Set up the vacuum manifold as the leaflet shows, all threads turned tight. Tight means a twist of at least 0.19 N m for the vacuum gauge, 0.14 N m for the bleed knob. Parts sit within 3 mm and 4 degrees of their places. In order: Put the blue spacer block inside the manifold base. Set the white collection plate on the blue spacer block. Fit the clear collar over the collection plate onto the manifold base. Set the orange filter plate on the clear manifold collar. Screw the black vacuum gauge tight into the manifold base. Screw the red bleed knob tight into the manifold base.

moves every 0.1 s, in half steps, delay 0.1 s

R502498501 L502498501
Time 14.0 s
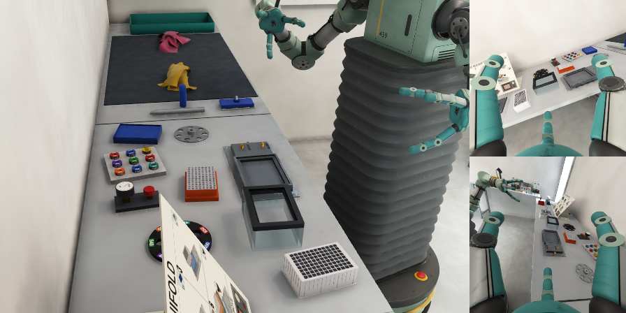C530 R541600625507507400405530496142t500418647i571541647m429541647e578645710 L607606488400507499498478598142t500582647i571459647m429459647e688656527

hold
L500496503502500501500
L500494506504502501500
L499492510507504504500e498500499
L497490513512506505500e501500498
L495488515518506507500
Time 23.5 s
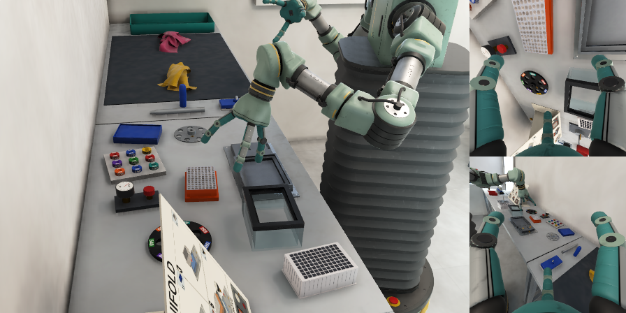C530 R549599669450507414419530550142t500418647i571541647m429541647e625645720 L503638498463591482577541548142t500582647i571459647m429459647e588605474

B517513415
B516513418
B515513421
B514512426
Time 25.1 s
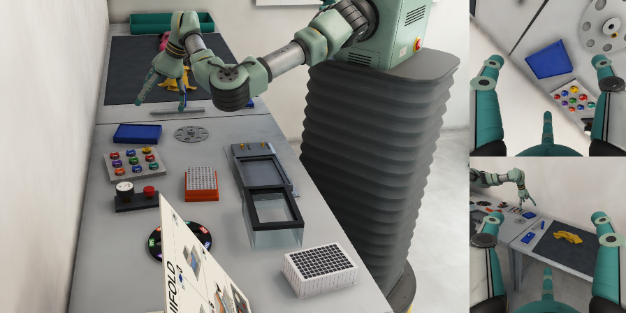C530 R578600701412507453457530585142t500418647i571541647m429541647e671645702 L448638579459591504591541501142t500582647i571459647m429459647e504605518

hold
L502498499
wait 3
E501500
E516504
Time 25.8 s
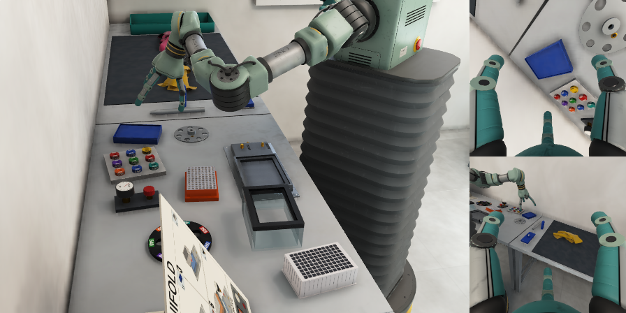C530 R578600701412507453457530585142t500418647i571541647m429541647e671645702 L448638579459591504591541501142t500582647i571459647m429459647e505605518

E545510
E580518
E608524
E621527
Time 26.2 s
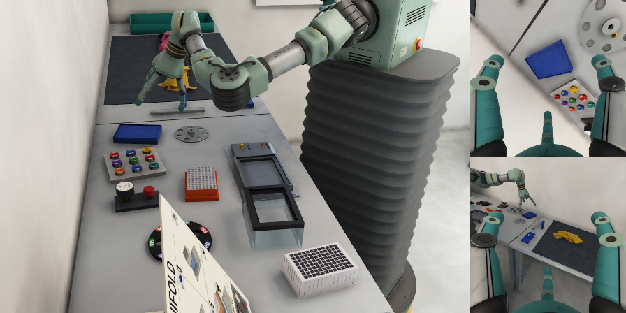C530 R578600701412507453457530585142t500418647i571541647m429541647e671645702 L448638579459591504591541501142t500582647i571459647m429459647e505605518

E614526
E588520
hold
hold
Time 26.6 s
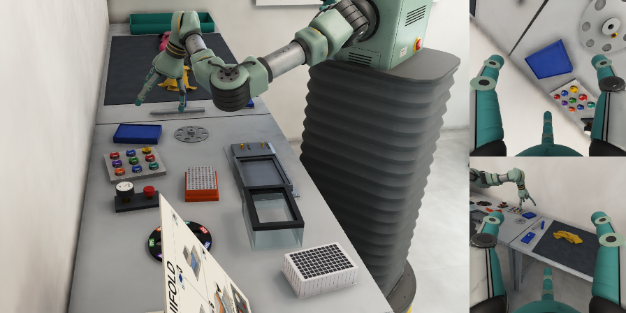C530 R578600701412507453457530585142t500418647i571541647m429541647e671645702 L448638579459591504591541501142t500582647i571459647m429459647e505605518

hold
hold
hold
hold
hold
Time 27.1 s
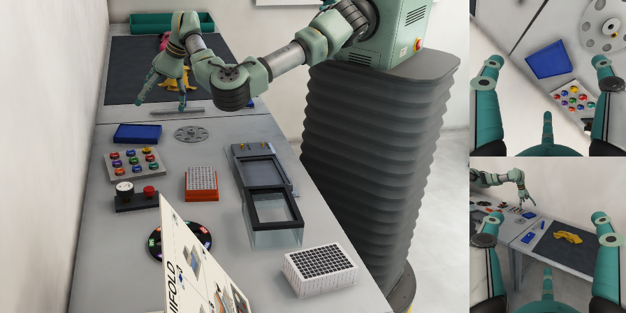C530 R578600701412507453457530585142t500418647i571541647m429541647e671645702 L448638579459591504591541501142t500582647i571459647m429459647e505605518

L494506498500500494500t500493500i494503500m506503500
L484516498498502485500t500492502i495503502m505503502
L471530499496502474500t500485504i480512505m520512505
L465538499496502468500t500498499i497502499m503502499
L459544498495502462500i501499498
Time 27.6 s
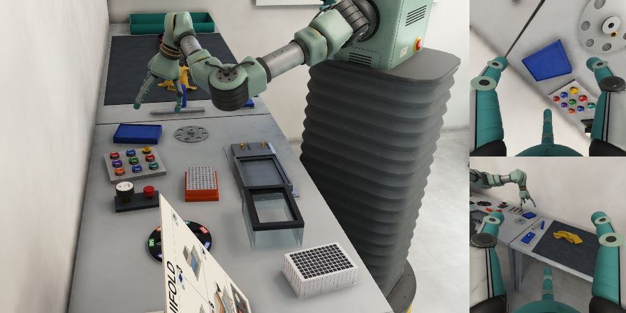C530 R578600701412507453457530585142t500418647i571541647m429541647e671645702 L446641579466594503594534500130t500573649i563464649m437464649e503606521

L457548497496502460500t500504498i505497497m495497497
L459552498497504462500t500499500i498501500m502501500
L466556497496502468500t500483502i478513502m522513502
L478560498497502479500t500499499i500500499m500500499
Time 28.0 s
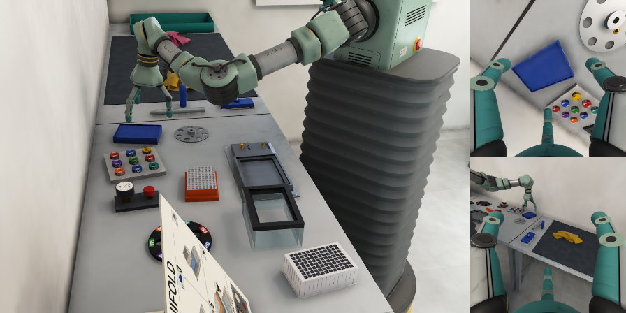C530 R578600701412507453457530585142t500418647i571541647m429541647e671645702 L439650579490600501599510498128t500573647i562464647m438464647e498608535

L490560499
L499552498
L502540499
L503528497
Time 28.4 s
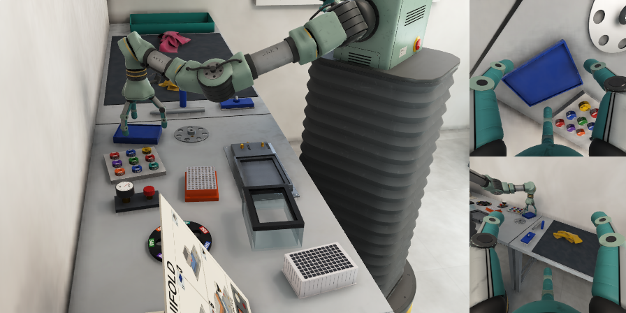C530 R578600701412507453457530585142t500418647i571541647m429541647e671645702 L436661579500600500600500496124t500571646i560465647m440466647e496611543

L502520499i501499500m499499500
L502510501
hold
hold
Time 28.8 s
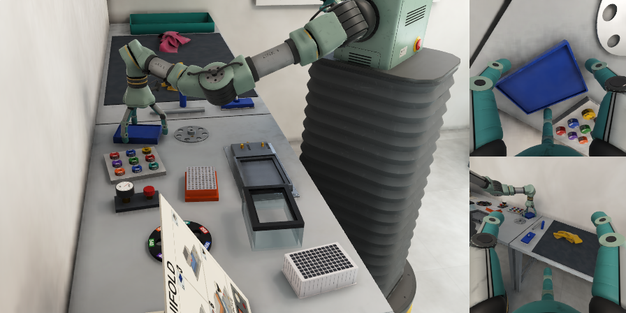C530 R578600701412507453457530585142t500418647i571541647m429541647e671645702 L436666578500600500600500497128t500572646i562464647m438464646e497613544

hold
Lt500495500i496502500m504503500
Lt500487500i490506500m511507500
Li490506500m511506500
Lt500492500i490506500m511506500
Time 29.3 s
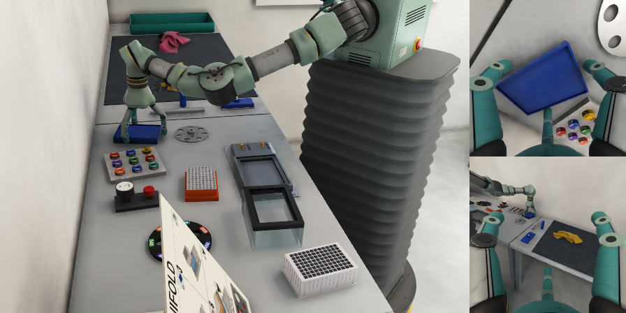C530 R578600701412507453457530585142t500418647i571541647m429541647e671645702 L436666579500600500600500497117t500566646i558466647m442467646e497613544

Lt500504501i497502501m504502501
Lt500497502i488507501m513507501
Lt500488501i479512499m522512499
Lt500484500i476513498m525513498
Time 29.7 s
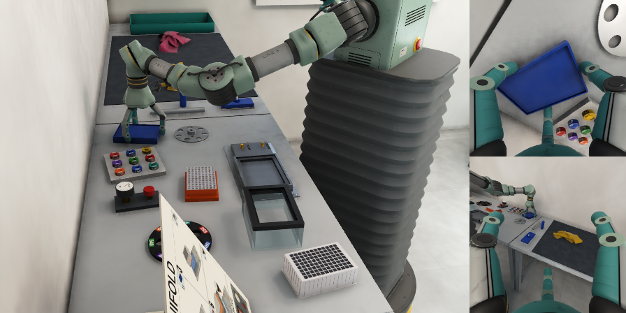C530 R578600701412507453457530585142t500418647i571541647m429541647e671645702 L435666579500600500600500497107t500563647i553471647m448471647e497613544

hold
Li476511498
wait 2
L502472499
L504442499
L506406502499504502500
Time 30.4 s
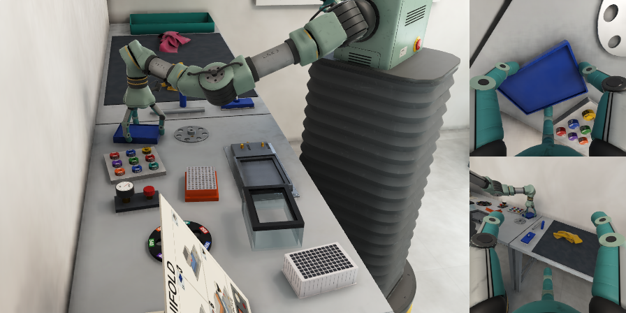C530 R578600701412507453457530585142t500418647i571541647m429541647e671645702 L436666579500600500600500497103t500561647i552472647m449472647e497613544

L511386505499510504500e486458492
L523390514498520508500
L534408521499530512500i475510498m525511498
L541440527498538516500
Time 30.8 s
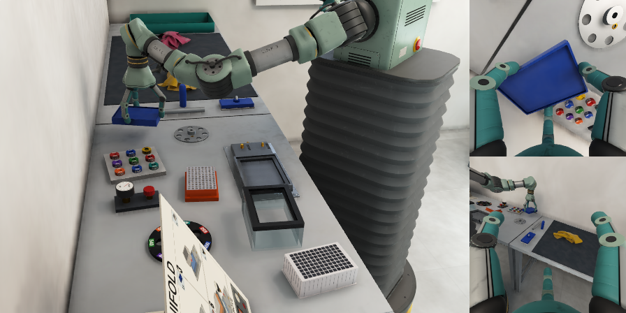C530 R578600701412507453457530585142t500418647i571541647m429541647e671646702 L437648579498600500600502491103t500561647i552472647m449472647e495606541

L542464528498540516500
L544482528496542515500
L542486528498542516500
L542486529498542516500
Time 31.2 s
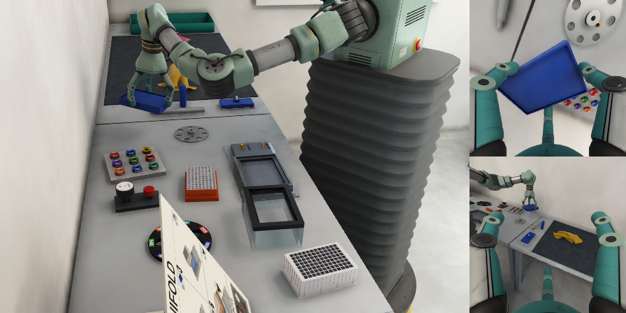C530 R578600701412507453457530585142t500418647i571541647m429541647e671646703 L444641584488599500594512468103t500561647i552472647m449472647e496605535

L542486529498542514500e510520494
L544486530497542512500
L544488530495542511500
L544488528496542509500i475509498m526510498
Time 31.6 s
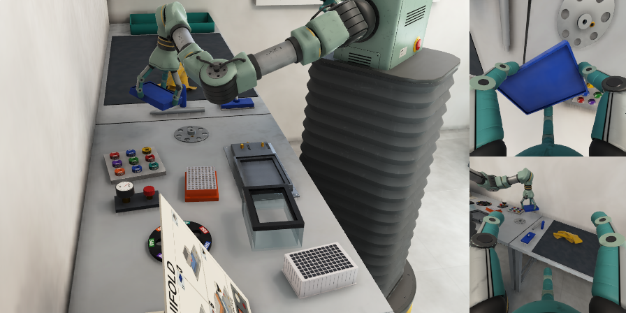C530 R578599701412507453457530585142t500418647i571541647m429541647e671645702 L451639590479598503581519444103t500561647i552472647m449472647e498608533

L544486528496544507500
L544486528495544503500
L544486530493544502500
L541488531493544502500e497508520
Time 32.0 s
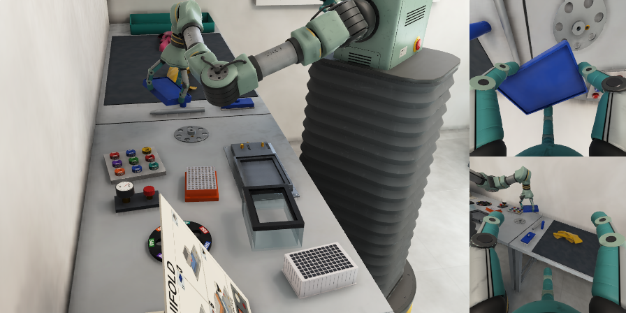C530 R578600701412507453457530585142t500418647i571541647m429541647e671645702 L458637595475597506561521424103t500561647i552471647m449472647e499608532

L541488531494544500500
L542486529494544498500
L544486530492544498500e488484515
L544486530492542498500
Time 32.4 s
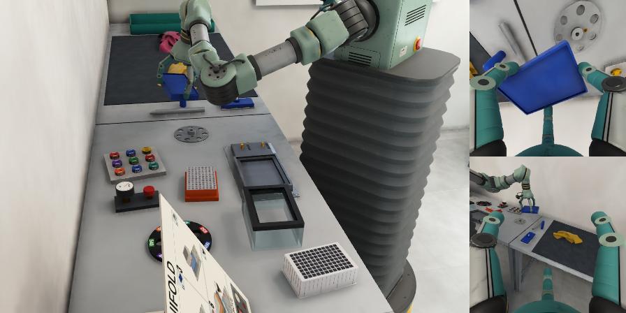C530 R578600701412507453457530585142t500418647i571541647m429541647e671645702 L465636601477597508538517409103t500560647i552471647m449472647e498609535

L544488530492542498500
L542486529491542496500
L540488529491542496500i474509498m526509498e487480528
L538488528491540496500e485476525
